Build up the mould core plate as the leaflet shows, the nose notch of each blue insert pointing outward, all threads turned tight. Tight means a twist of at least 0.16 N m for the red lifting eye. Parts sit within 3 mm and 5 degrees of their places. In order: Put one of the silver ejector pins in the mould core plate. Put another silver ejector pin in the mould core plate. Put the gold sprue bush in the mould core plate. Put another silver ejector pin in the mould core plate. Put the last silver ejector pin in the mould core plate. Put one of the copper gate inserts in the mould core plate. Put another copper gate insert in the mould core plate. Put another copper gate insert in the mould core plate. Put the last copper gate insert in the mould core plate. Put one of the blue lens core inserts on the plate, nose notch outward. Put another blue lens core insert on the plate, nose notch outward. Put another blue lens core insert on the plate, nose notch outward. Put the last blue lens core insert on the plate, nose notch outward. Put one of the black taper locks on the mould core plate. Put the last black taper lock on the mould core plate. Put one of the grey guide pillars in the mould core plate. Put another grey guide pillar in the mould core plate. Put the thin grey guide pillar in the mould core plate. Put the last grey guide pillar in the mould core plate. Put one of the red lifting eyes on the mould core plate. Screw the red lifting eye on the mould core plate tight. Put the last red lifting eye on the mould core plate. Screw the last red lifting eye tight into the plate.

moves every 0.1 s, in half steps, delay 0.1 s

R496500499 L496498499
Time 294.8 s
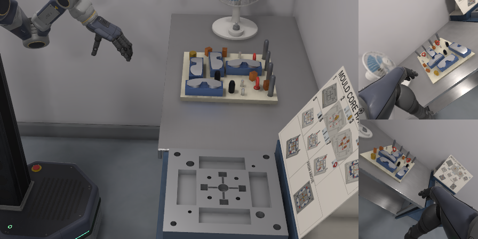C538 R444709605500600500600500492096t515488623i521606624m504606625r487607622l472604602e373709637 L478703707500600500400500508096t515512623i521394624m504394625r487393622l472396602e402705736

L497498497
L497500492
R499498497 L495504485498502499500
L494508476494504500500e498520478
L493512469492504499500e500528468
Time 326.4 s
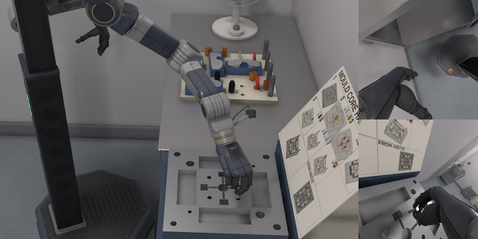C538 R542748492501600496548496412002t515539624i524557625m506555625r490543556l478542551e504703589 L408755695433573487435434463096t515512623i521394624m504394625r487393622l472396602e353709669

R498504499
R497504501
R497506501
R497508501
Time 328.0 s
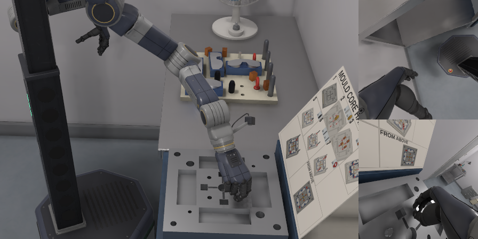C538 R542754492501600496548496412002t515539624i524557625m506555625r490543556l478542551e502705589 L408755695433573487435434463096t515512623i521394624m504394625r487393622l472396602e353709669

Rt500499500i500502500m500502500
R497496501t500497499i500503499m500503500
R497482501t500496499i500503499m500504500
R500466506t500492500i500508500m500510500r500499502l500499501
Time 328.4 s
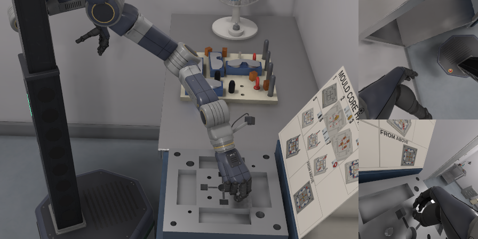C538 R542753492501600496548496412007t515537624i524560625m506557625r490543556l478542551e502705589 L408755695433573487435434463096t515512623i521394624m504394625r487393622l472396602e353709669

R501456524500494500500t500484501i500515500m500517500r500500504l500500503
R504452545500488500500t500485500m500515500r500499505l500499504e502492533
R508462572500482500500t500489500i499508500r500499503e490500552
R508474594500476500500r500497504l501498505e475514563
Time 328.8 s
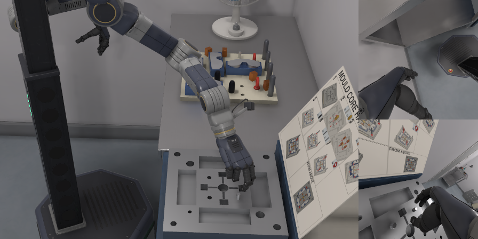C538 R543744499501600496553496415037t515522624i524574625m506573625r490542560l478541554e503704593 L408755695433573487435434463096t515512623i521394624m504394625r487393622l472396602e353709669

R507484602499474502500m501501500r500498504l501498503e462520567
R507492606501472503500r500499504l501499503
R505496605502472501500
R503498605502472501500r500500502l500500501
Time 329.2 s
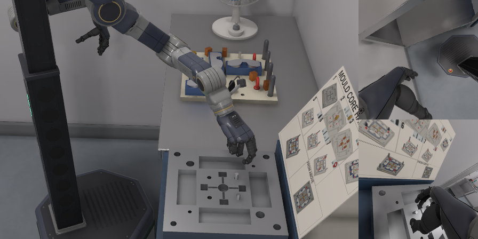C538 R545741522501600496569496428042t515519624i523576625m507575625r490540565l478539558e495708607 L408755695433573487435434463096t515512623i521394624m504394625r487393622l472396602e353709669

R502500607502472501500e442518552
R502500607502472501500e441514550
R499500605501472503500e436514541
R497500604501472503500e434512536
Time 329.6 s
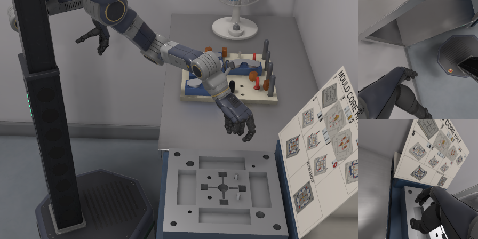C538 R546741546502600496583496444042t515519624i523576625m507575625r490540566l478539559e481712619 L408755695433573487435434463096t515512623i521394624m504394625r487393622l472396602e353709669

R494500605502472501500e435510532
R492500605502472501500
R492500605502472501500
R491500604502474501500
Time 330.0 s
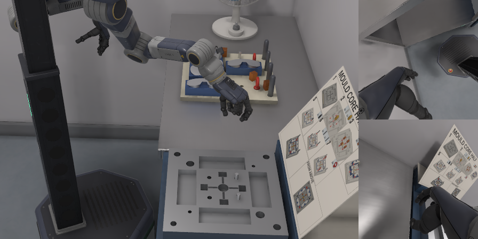C538 R545741569502600496593497464042t515519624i523576625m507575625r490540566l478539559e466715626 L408755695433573487435434463096t515512623i521394624m504394625r487393622l472396602e353709669

R489500603501474503500e443498518
R487498602501472503500e448494518
R486498604502472501500e449496514
R484500604502472501500e451498510
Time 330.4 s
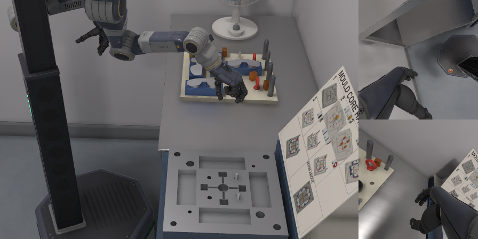C538 R542741593502600497599498484042t515519624i523576625m507575625r490540566l478539559e452715629 L408755695433573487435434463096t515512623i521394624m504394625r487393622l472396602e353709669

R482500603501472503500e454496507
R481500602501472503500e458494507
R478500603502472501500
R476500602502472501500
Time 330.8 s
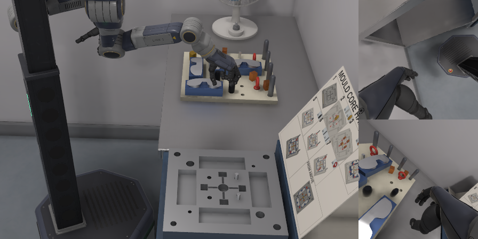C538 R538741616502600498600499505042t515519624i523576625m507575625r490540566l478539559e442714631 L408755695433573487435434463096t515512623i521394624m504394625r487393622l472396602e353709669

R475498600500472500500
R475498600502472501500e474490507
R472500601502474501500e478486511
R470500600501474503500
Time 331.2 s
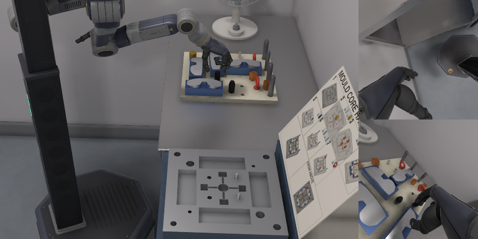C538 R533741639502600499596499526042t515519624i523576625m507575625r490540566l478539559e434713631 L408755695433573487435434463096t515512623i521394624m504394625r487393622l472396602e353709669

R469500599501472503500
R467500599502472501500
R465502598502474501500e486488509
R464506595502474501500e488484513
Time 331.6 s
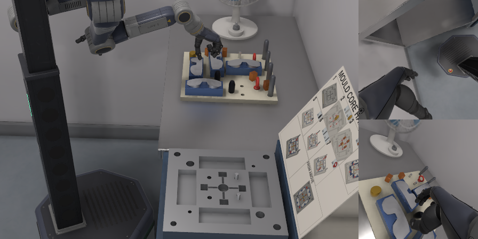C538 R525742662501600499589500546042t515519624i523576625m507575625r490540566l478539559e431711633 L408755695433573487435434463096t515512623i521394624m504394625r487393622l472396602e353709669

R464510595502474501500
R464516589502474501500
R469526576502478501500
R474534559502484501500
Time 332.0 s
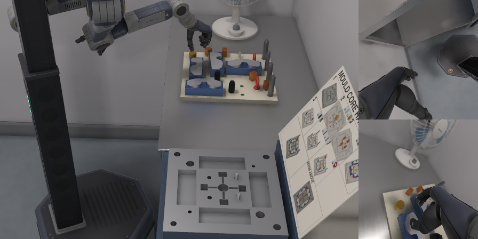C538 R517745683500600499578501563042t515519624i523576625m507575625r490540566l478539559e429708635 L408755695433573487435434463096t515512623i521394624m504394625r487393622l472396602e353709669

R483534536502490501500
R491530518503494499500e499502497
R495516507e496500499
R496502500500500500500
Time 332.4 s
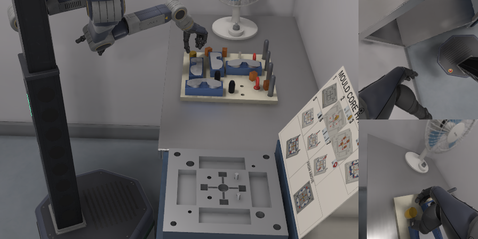C538 R514752691500600500573500568042t515519624i523576625m507575625r490540566l478539559e430709635 L408755695433573487435434463096t515512623i521394624m504394625r487393622l472396602e353709669

hold
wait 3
R501500496
R502500494
hold
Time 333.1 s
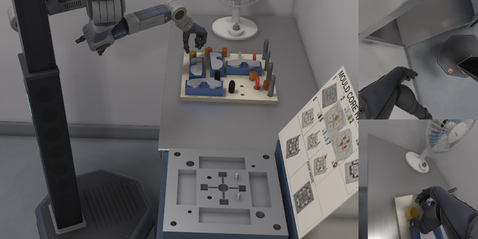C538 R514752691500600500574500568042t515519624i523576625m507575625r490540566l478539559e429709635 L408755695433573487435434463096t515512623i521394624m504394625r487393622l472396602e353709669

R500498496
hold
hold
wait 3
R497508497
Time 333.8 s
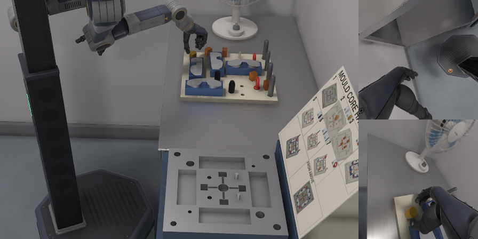C538 R514752690500600500574500568042t515519624i523576625m507575625r490540566l478539559e429709634 L408755695433573487435434463096t515512623i521394624m504394625r487393622l472396602e353709669

R495516496503498499500
R495520496
R498518495
R499510497
